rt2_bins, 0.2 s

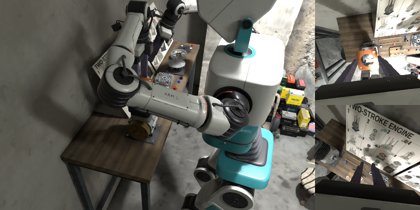R 470 -183 230, 37 19 -91, 46 -89 0, 30. L 390 88 288, 2 1 -100, 12 -99 0, 81. Base. Camera 34 773 824, 29 -70 -65, -92 -39 0

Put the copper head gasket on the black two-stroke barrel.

0 128 128 128 128 128 128 195 130 120 122 128 130 126 114 128 128 128
